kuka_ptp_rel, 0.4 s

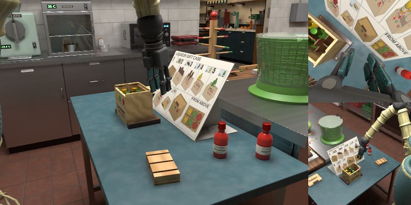R joints 157 25 -4 127 -55 -22 41, 611 -363 176, 22 -1 -98, -12 -99 -1, 37. Torso joints 643. Base. Camera -126 -859 417, 77 55 -32, 57 -82 -2

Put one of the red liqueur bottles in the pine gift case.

PTP_REL {A1 7.63, A2 16.50, A3 -6.85, A4 -3.90, A5 -4.86, A6 -9.75, A7 -25.03}
GRIP(44.9)
